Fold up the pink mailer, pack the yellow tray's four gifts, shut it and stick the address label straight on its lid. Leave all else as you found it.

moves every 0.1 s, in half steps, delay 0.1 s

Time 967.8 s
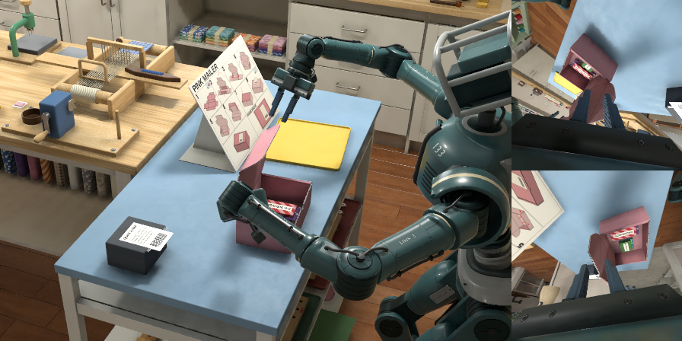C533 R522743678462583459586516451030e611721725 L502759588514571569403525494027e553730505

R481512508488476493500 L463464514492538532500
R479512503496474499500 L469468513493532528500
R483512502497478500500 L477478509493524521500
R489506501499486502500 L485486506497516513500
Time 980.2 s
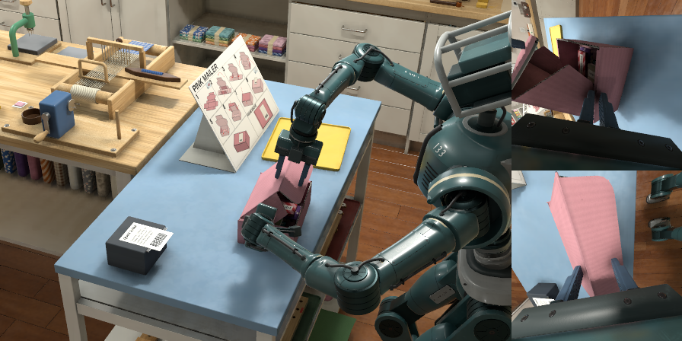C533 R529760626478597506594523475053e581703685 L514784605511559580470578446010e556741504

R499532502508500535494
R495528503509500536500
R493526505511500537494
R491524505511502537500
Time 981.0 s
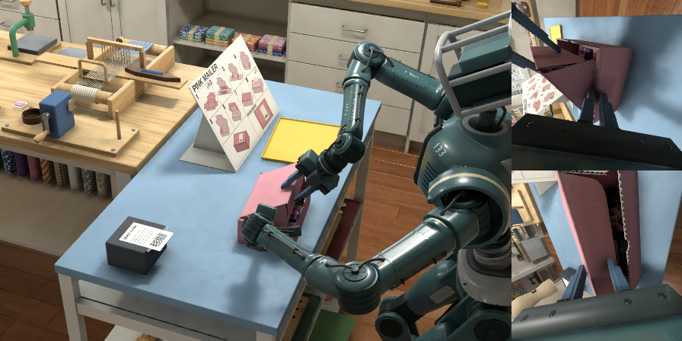C533 R530771626435574517572567481040e581701684 L514784605511559580470578446010e556741505

R500526500496500483500e499508502
R499520502497500482500 L501518498
R496514502497500487500
R495510503498500493500
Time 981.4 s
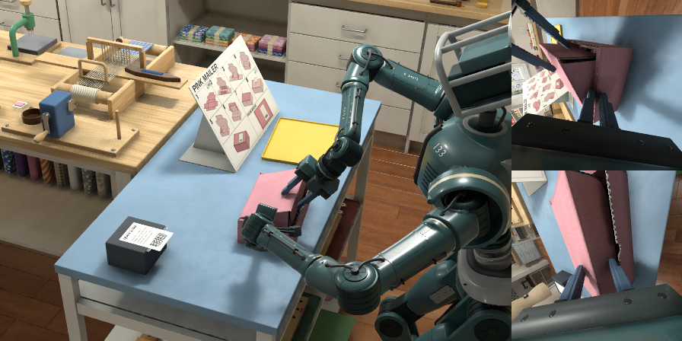C533 R531775625441580515577561480045e580703684 L513784605511559580470579446011e556741505

hold
hold
hold
R504504501497502485504
R515502497494502472509
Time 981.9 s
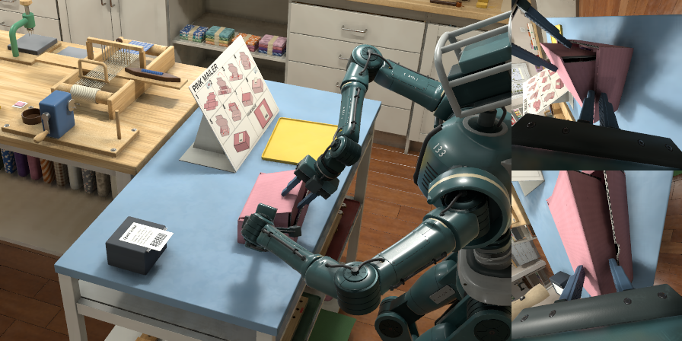C533 R531775625442580515578559480045e580704684 L513784605511559580470579446011e556741504

R522500495493500468500
R524502493491500467504
R521514494489500463500
R518524494489500460500 L503514497
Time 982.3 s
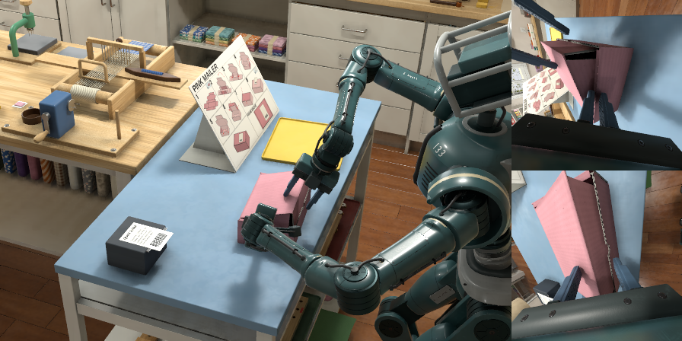C533 R535775624461592511589540476059e580705686 L513784605511559580470579446011e556741504

R511522496491500470500 L507496488
R504518498496500483500 L510476475496498499500
R501518498498500493500e497506497 L504462464
R501522498 L495462459499500502500
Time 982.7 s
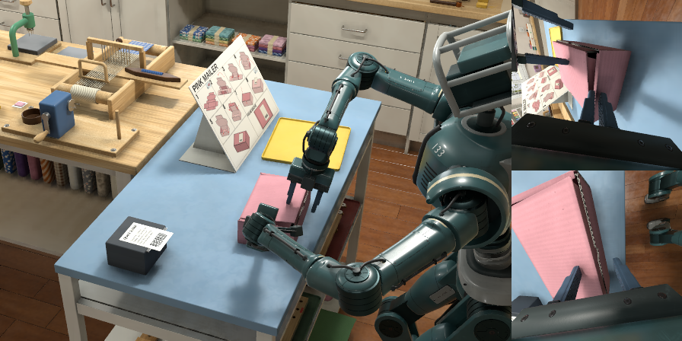C533 R538779624482598505595519474058e579710687 L515782603511560579471578445009e557739502

R500522500 L491470461
R500518500 L491476467
R500512500 L493482476
R500508500 L497488485
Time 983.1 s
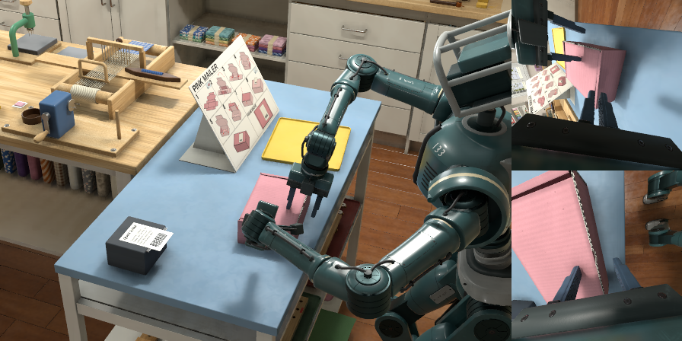C533 R538783624483598504595518475058e579711687 L513775594510561579471578444009e560736497

L496496492
R500508500
hold
hold
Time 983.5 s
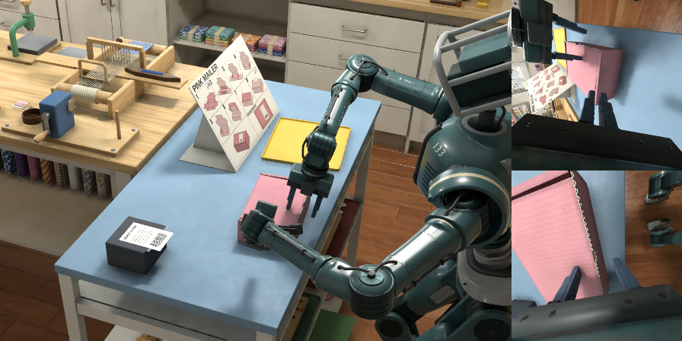C533 R538783624482598505595519475058e579711687 L512773592510561579471578444009e561736497

hold
hold
L499502502
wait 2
L498502499
hold
R500504500 L500500500497502503500
R500484497 L504492495483510514500
R499460494 L509484492469520529503e488462508
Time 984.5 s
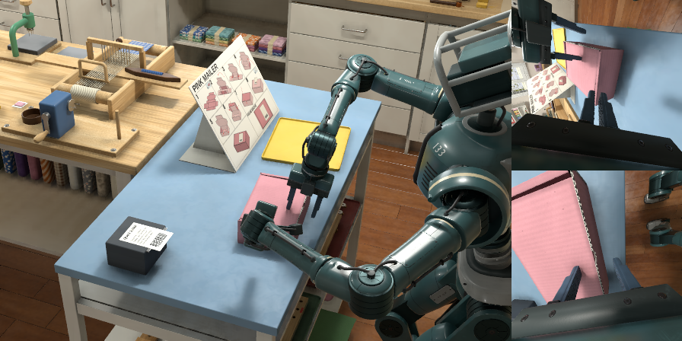C533 R538783624482598505595519475058e579711687 L512773592510561578470577444009e561736497

R497444500500500500500 L510478490461524535503e485452511
R495446512502500504491 L508480491460524537496
R490452534502500510500 L501482493462526536500
R488456550503500513485 L491482495464526538500
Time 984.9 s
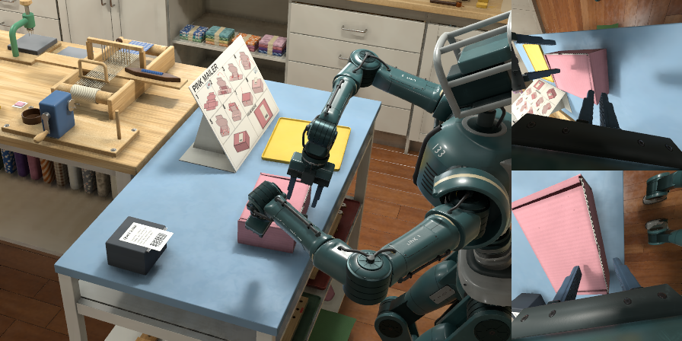C533 R537773624481598505595519475056e580707687 L514769590504581558444550434009e558727499

R486462564503502513500e531472544 L477484499465526539500
R484468570502508510493 L465486502470528540505
R484476573499514507500 L452490505473530542500
R486482574496520502493 L441492509474530544505
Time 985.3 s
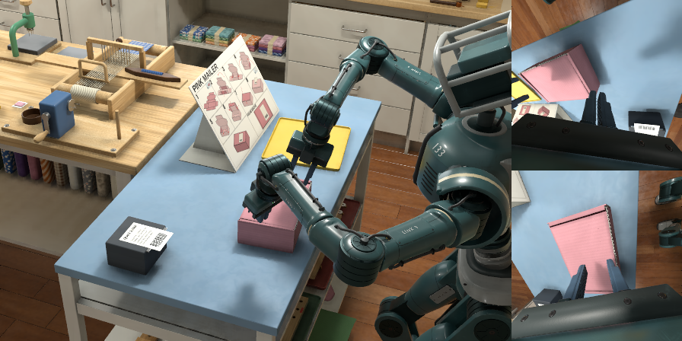C533 R534765637473596507592528473034e587702697 L509765590488592537421513441009e554721505

R486488577493526499500 L432494514477530543500
R486492579493530496494 L426494517479532545505
R488494578493530496500 L424494517479532545500e485490531
R486492577493530496493 L424494517479532545505e487490528
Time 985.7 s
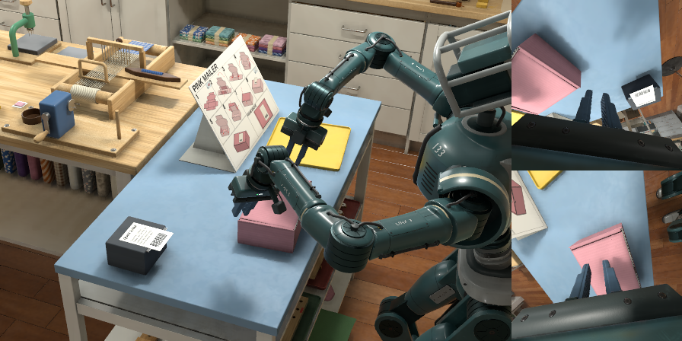C533 R532762654474596508585526455021e594703707 L495764592465590526411476462019e550719512

R486492577493530496500 L424492517479532545500
R486492577491532495495e524504525 L425492519479532545505
R486494577491532495500e523500522 L427492520482534544500
R487494575493530496493 L428490518482534544506
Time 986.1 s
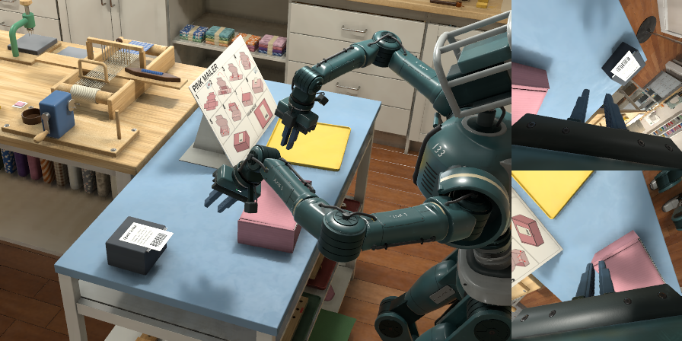C533 R529760671479598507573520435007e599704713 L478762596443579523418443491029e547718518

R488492568494526498500 L435492516483528540500
R490494556494522498500 L443494515485524534500
R494496542496516499500 L460496511490518525500
R497498526498510499500 L476498507493512515500
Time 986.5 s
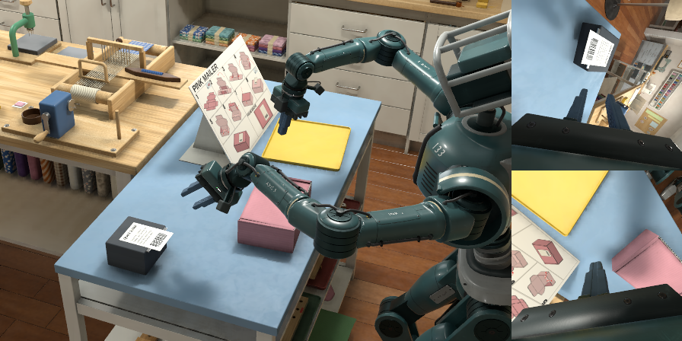C533 R527758686482598505559515420000e603706717 L464760600428563529439423517035e545720522

R498498512498506499500 L489498504
L497500500500500503500
hold
R500500500
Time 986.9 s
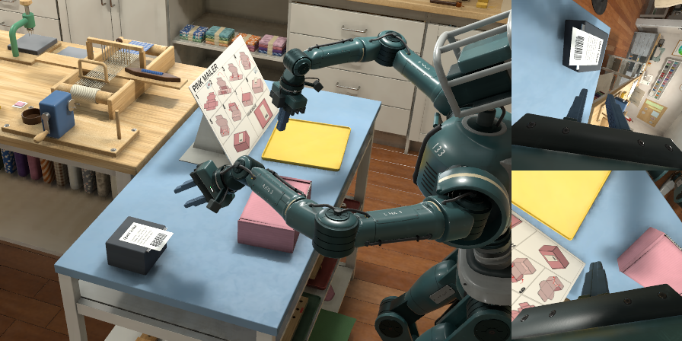C533 R526758689483599504555513417000e603706717 L461760601425559531446419523035e545721523

hold
hold
hold
R501498498 L500498500
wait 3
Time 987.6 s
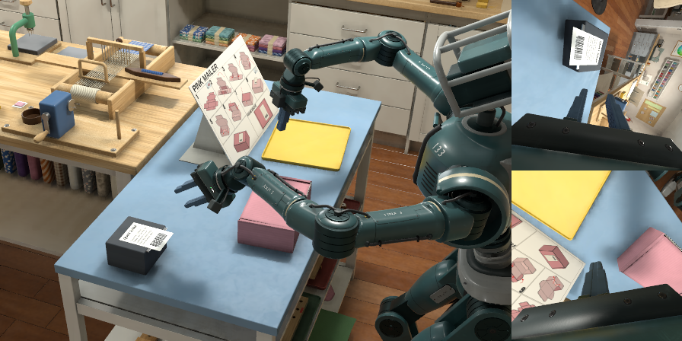C533 R526758689483598505555513417000e604706717 L461760601425559531446419522035e545721523

B499501500
B494505501
B486513504
B477520506
B473524507
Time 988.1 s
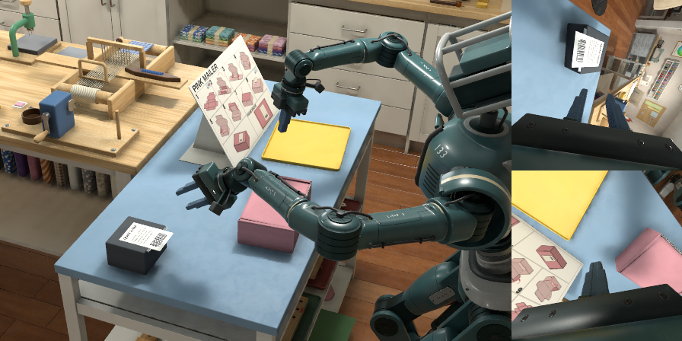C533 R528758686483599504555513417000e605706714 L463760598425559530445419522035e547721519

B474523506
B481518504
B491509502
hold
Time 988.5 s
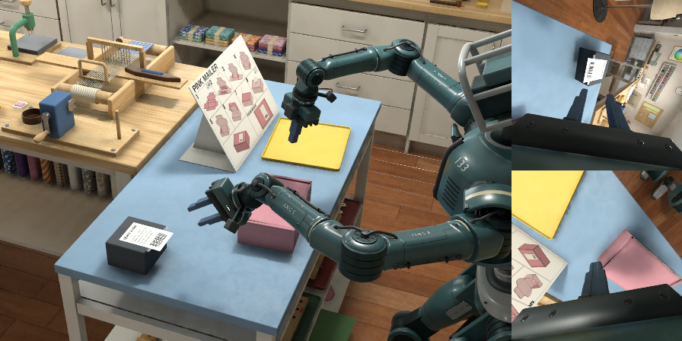C533 R534758671483598504556513419000e611706701 L471759582424558529445419521035e557721505

hold
hold
hold
hold
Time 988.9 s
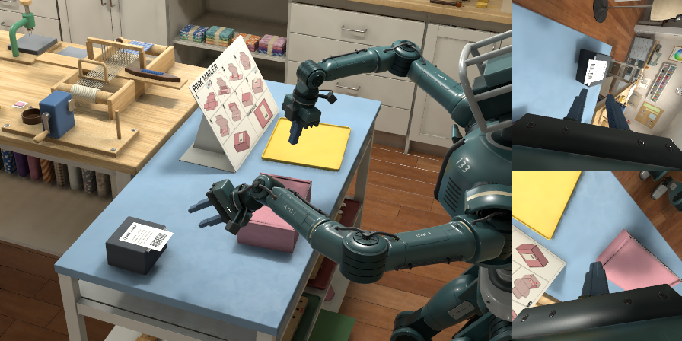C533 R534758671483599504557513419000e611706701 L471760582424559529445419521035e557721505

hold
L482538503504500511500
L465576505508500522500
L458590507510500526500
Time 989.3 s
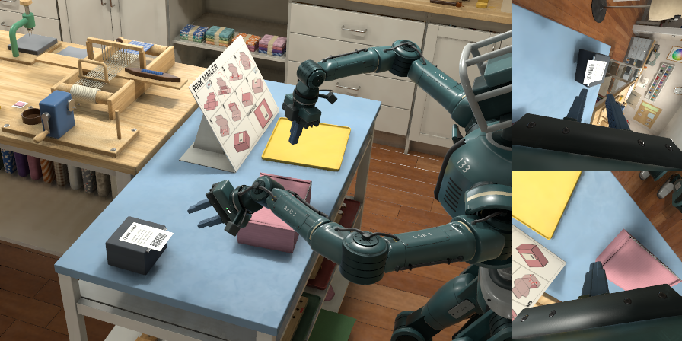C533 R534758671483598504557513419000e611706701 L469762582422556529448417520035e556723505

L457574508511500527500
L457556511509500523500
L456540513509500520500
L460524514506500515500
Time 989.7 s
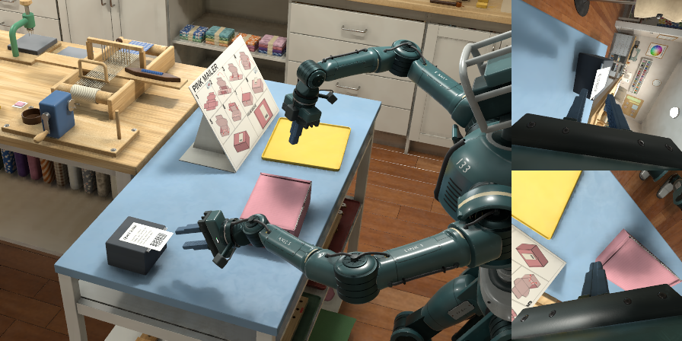C533 R534758670483598504557513419000e611706701 L460779584414539533464408514035e556740511

L463516514504500508500
L466506513
L471504513
L484500507
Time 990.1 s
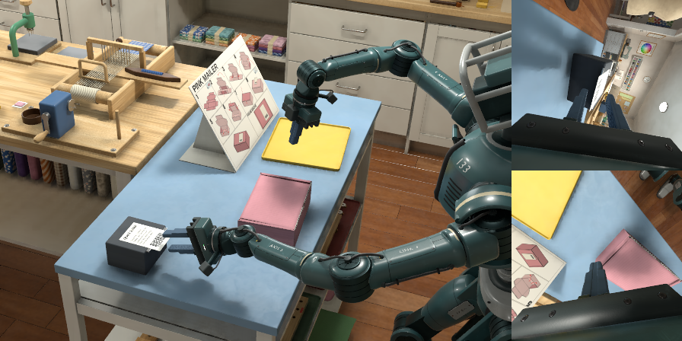C533 R534758670483598504557513419000e611706701 L452782587411531534471405511035e555747520

hold
hold
L498500499499498502466
hold
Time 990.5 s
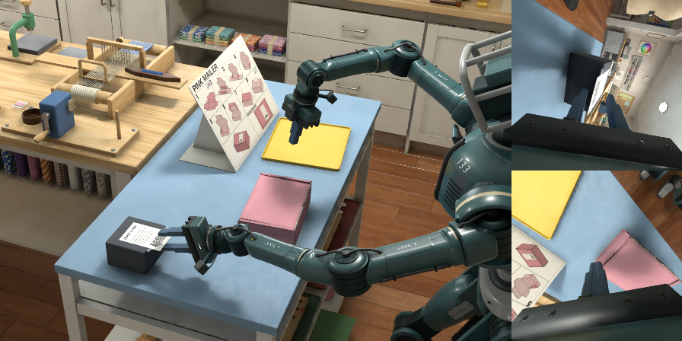C533 R534758670483598504557513419000e611706701 L450782588411531534471405511035e555746523

L500500500500500500500
L500500500
hold
hold
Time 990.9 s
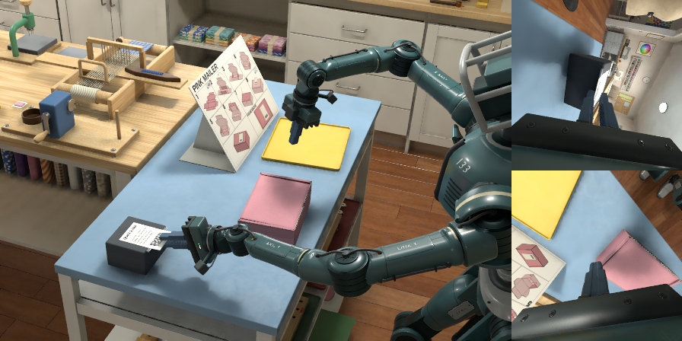C533 R534758670483599504557513419000e611706701 L450782587411531534471405511007e555747523

hold
hold
L506490499
L508472499500500497500
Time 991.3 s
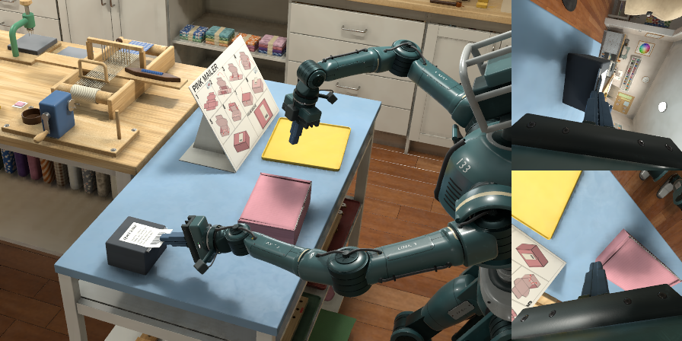C533 R534758670483598504557513419000e611706701 L449782588411530534472405511000e555747523

L514452496500500497500
L518444494499500494500
L522434492498500493500e497436466
L529428493496500492500
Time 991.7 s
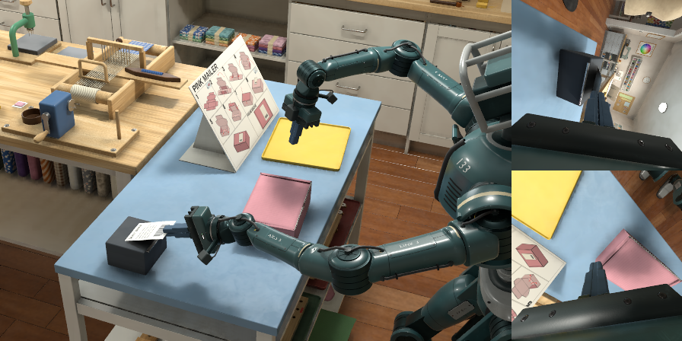C533 R534758670483599504557513419000e611706701 L452773587412533534469405511000e554740518

L546442510
L564462529498498496500
L577480548
L585492560498498499500
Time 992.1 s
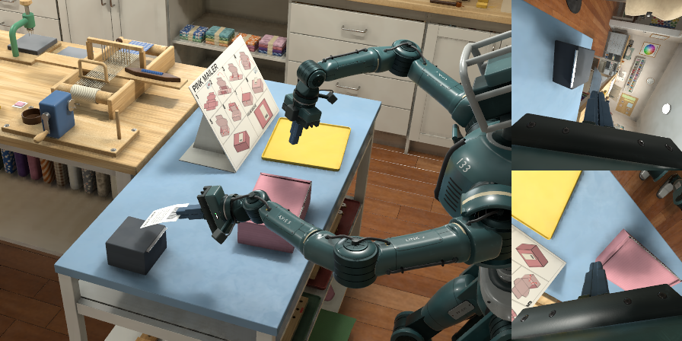C533 R534758670483599504557513419000e611706701 L462761589413537532465407513000e555730511

L589498565498496499500e494498523
L590498566500496500500e492496532
L590498566502496501500
L589500565501496498500
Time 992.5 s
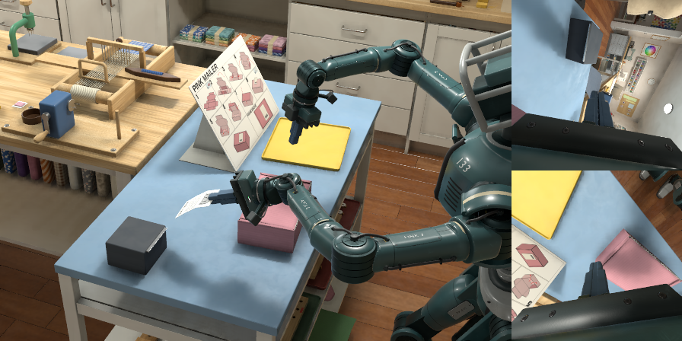C533 R534758670483599504557513419000e611706701 L481759602412538530465407513000e554729515

L589498565
L590498564500496500500
L590500564500496500500
L589500565500496500500e499502574
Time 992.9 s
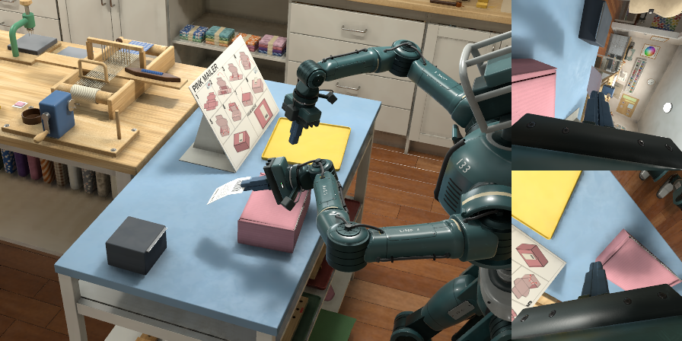C533 R534758670483598504557513419000e611706700 L501759616412538528464407511000e552731526

L586502563e502500577
L581508559500496503500e508508579
L566516549501496506500e511516571
L549522538504498508500e511516553
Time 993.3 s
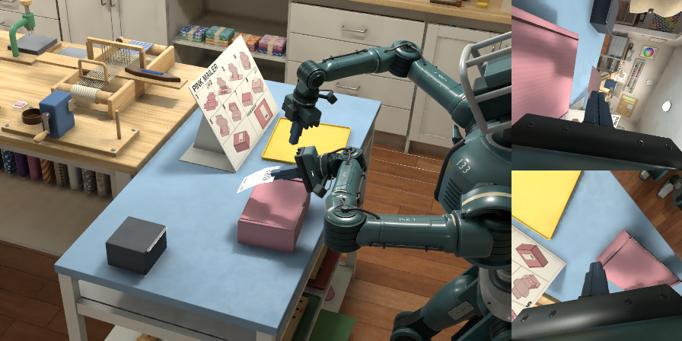C533 R534758670483599504557513419000e611706700 L520759629410537525465407510000e553732542

L532522524502500507500e509518536
L520512514501500506500e507510524
L508506506
L503502503
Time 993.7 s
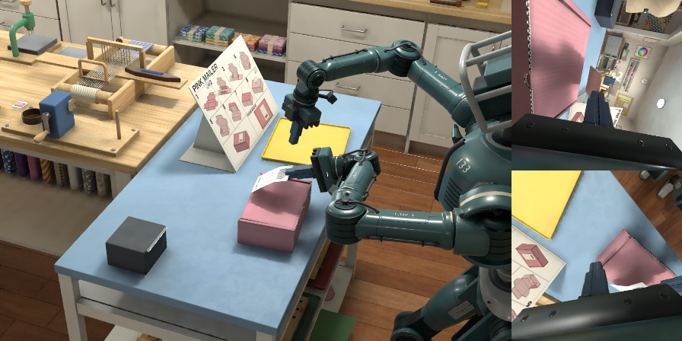C533 R534758670483599504557513419000e611706701 L528763635408531525470405508000e555735551

L500500500
hold
hold
hold
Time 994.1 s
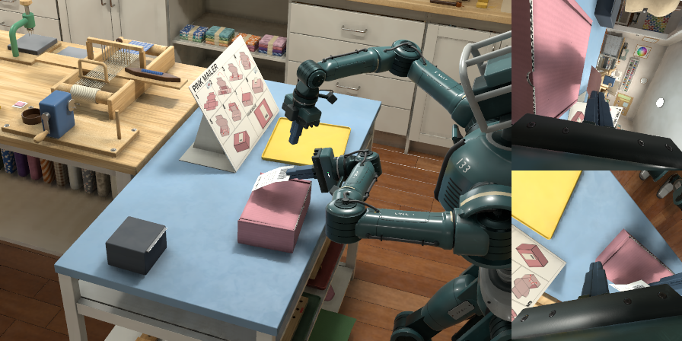C533 R534758670483598504557513419000e611706701 L529763636408531525470405508000e555735551

R476508470502494501500 L498512499
R453514438503488503500 L500526497
R444518426505484504500 L499532494500502500500
R448520431505486504500 L504530495
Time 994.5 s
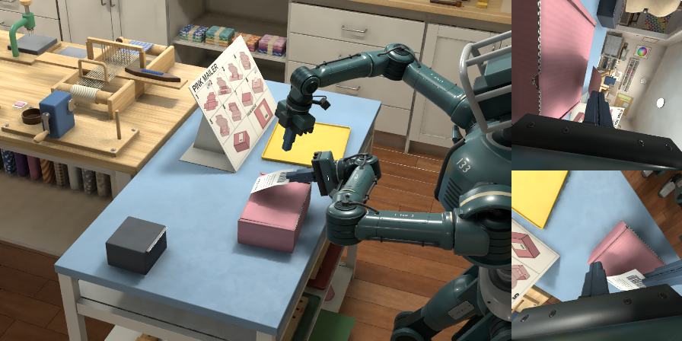C533 R527760662482598505561515422000e605707696 L529767635408531525470405508000e555736551

R456522438505490504500e455506445 L508528496500502500500
R462528443503492503500e462506448 L510528498
R470532452502494501500 L511528496
R476536460 L513528497
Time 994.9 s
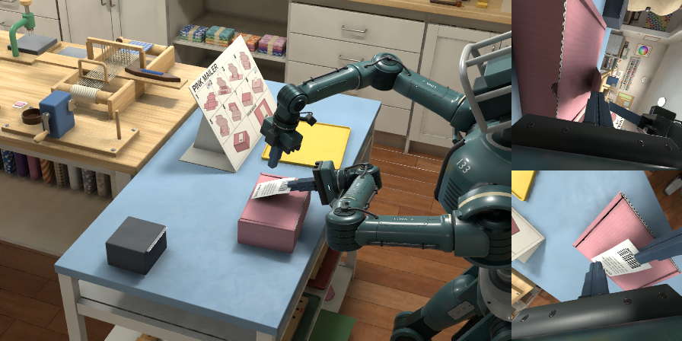C533 R518765649480598506567518428000e595708684 L530773634409531526470405509000e555740550

R481536469 L511524499
R486532476 L510520498
R491522482 L507514498
R495514488 L506510499
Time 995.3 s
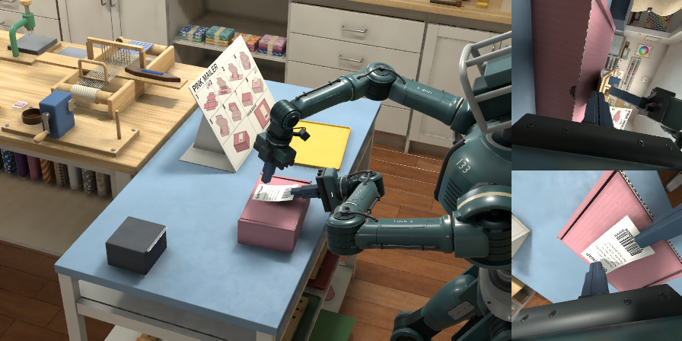C533 R514773642480598506567518428000e590713677 L532778634409531526470405509000e556743551

hold
R498502499
hold
hold
R500522500
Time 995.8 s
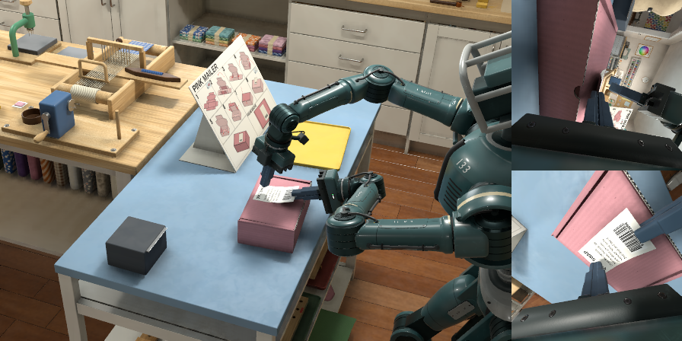C533 R514774641480598506567518428000e589714676 L533779634409531526470405509000e556744551

R502544501
R502546501
R500532500 L498500499500500500510
R500520500 L498500499500500500507
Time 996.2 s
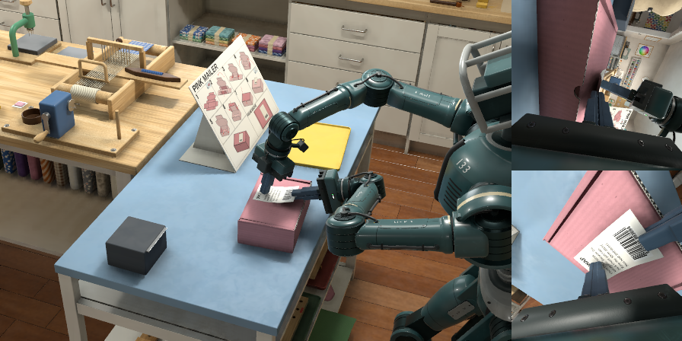C533 R514780641480598506567518428000e589717676 L533779634409531526470405509000e556744551

R500520500500498500500
R500518500 L500502500
L500502500500500500505
hold
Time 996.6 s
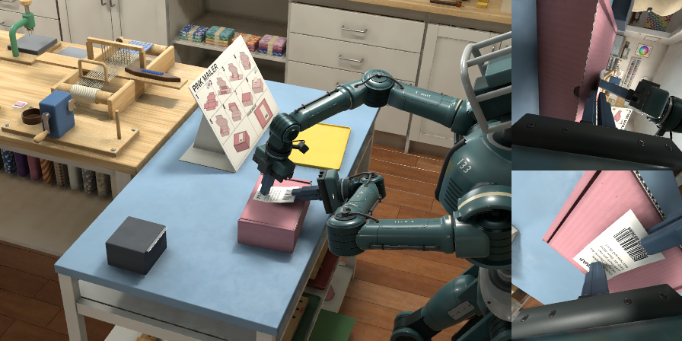C533 R514781641479597506567519429000e589718676 L533778633409531526471405509005e556744551

hold
hold
L503500500501500498503
L528498492
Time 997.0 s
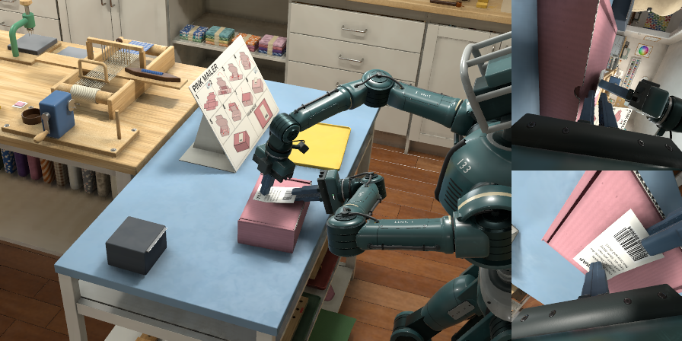C533 R514781641479597506567519429000e589718676 L533779633409531527471405509009e556744551

R500516500 L554494482498500499508e502498507
R500506500 L549486475498500493500
R503494500 L527478470496500486507
R522486495e508478512 L503482456496500486500
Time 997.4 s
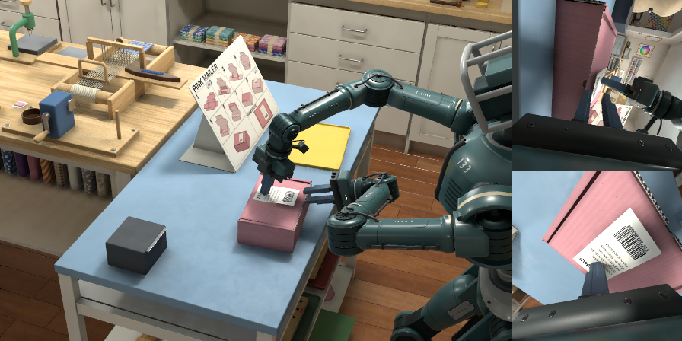C533 R514781641479598506568519429000e589718676 L542777630409533527468406509020e556744550

R541486487e517474524 L489486441498500490508
R543498489 L481488435496500492500
R533512491 L479488434496500492507
R517522496 L481490435498500490500
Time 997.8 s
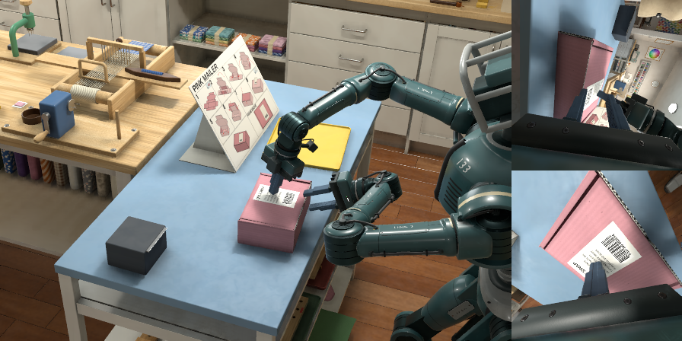C533 R521779639479598506568519429000e591714680 L541773618413542526460409512035e553741538

R507524498 L483490439498500493500
R501516498 L489494463498500496500
L493498484500498497508e500488484
R501504498 L485496474498498496500
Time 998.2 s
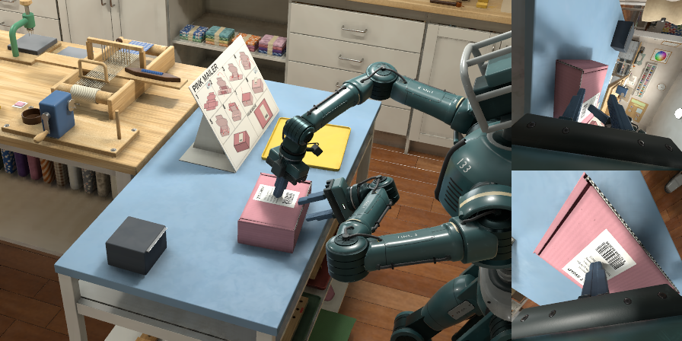C533 R523781639478597506567519429000e592715682 L538771606415547525455412513042e553738524

R506492499 L475490451498500493510
R524484493 L475484443499500492500
R541484487 L481484448498500490511
R543498489 L481484451496500492500
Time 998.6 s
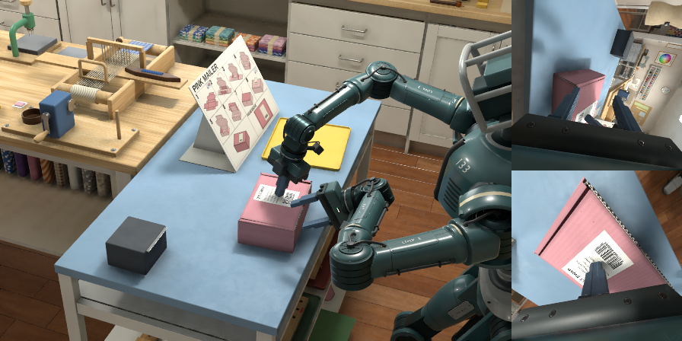C533 R525780638479598506568519429000e593714683 L533769597417551524451414514060e555734513

R530514491 L478484451496500492511
R517522496 L478484451496500492500
R507522498 L481484454498500493500
R500516500 L489488473499500494500e515484466
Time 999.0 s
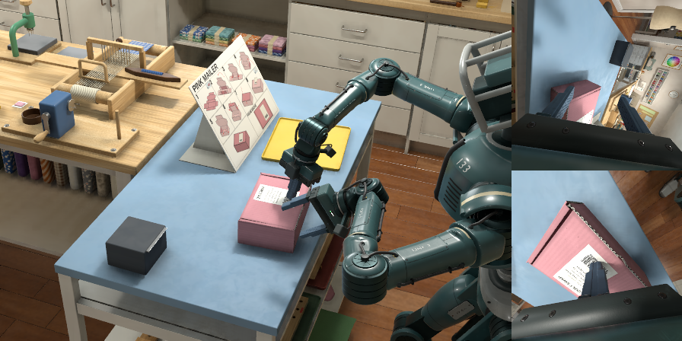C533 R532781636479598506568519429000e595714685 L529766587421557523445418516080e559731500

L496498492500500497500e505490488
hold
hold
hold
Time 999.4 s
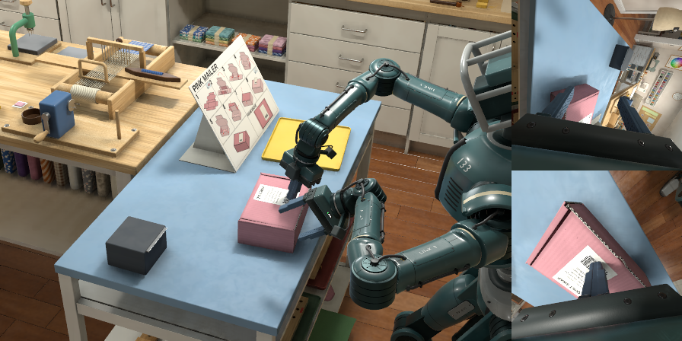C533 R532781636478597506567519429000e595714685 L528764583422559523443419516080e561729496

hold
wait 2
L496502502
hold
hold
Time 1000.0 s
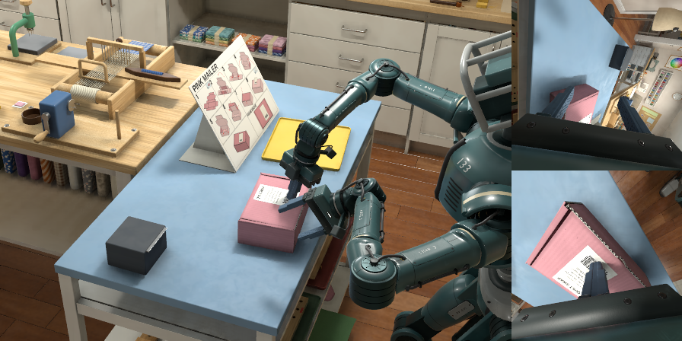C533 R532781636479598506567519429000e595714685 L527764583422559523444419516080e561729496

L497502500
hold
R502512501
R502498501e501490498
R502478501501500498516
R507442504500502500500
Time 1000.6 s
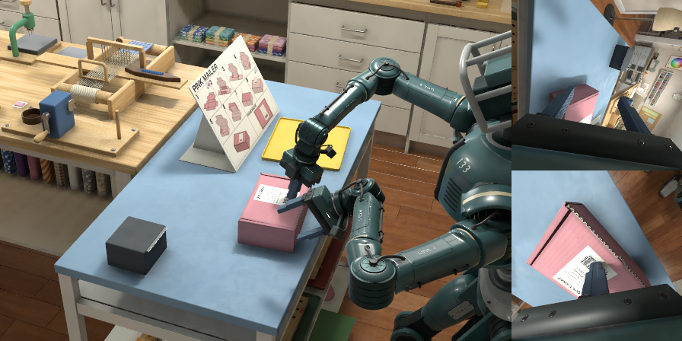C533 R532781636479598506568519429000e595713685 L527765583422559523443419516080e560729496

R512418510499506502527
R522430533497512500500
R531452554497516497523
R533462564495520496500e546482545
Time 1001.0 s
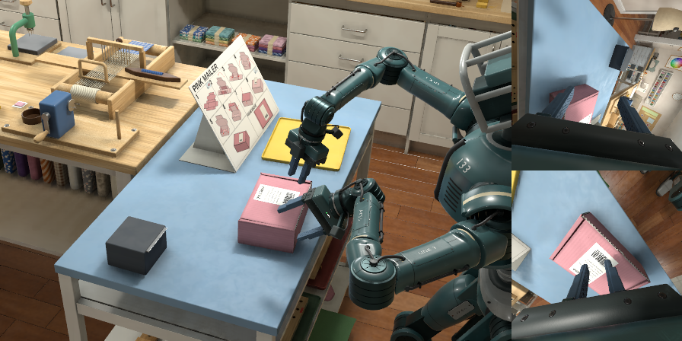C533 R536766641479598506563518424033e599707689 L527765583422559523443419516080e561729496

R533464566494522498519e550480543
R535466568496522499500e551490545
R535468565497522497518e549496541
R530470558497518497500e546494532
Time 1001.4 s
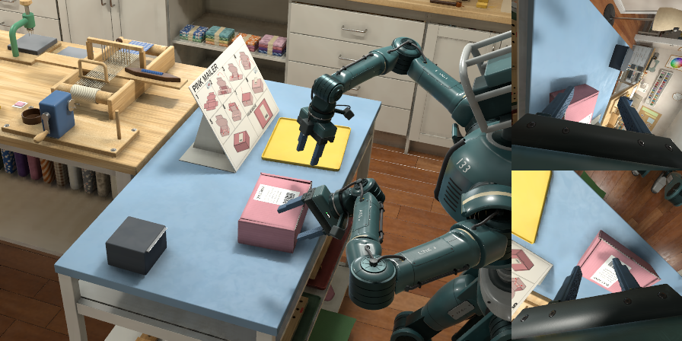C533 R543758655481598505550514414061e610703699 L527765583422559523443419516080e561729496

R525474549496516499500
R518482535497512497500
R511488522498508499500
R504494511
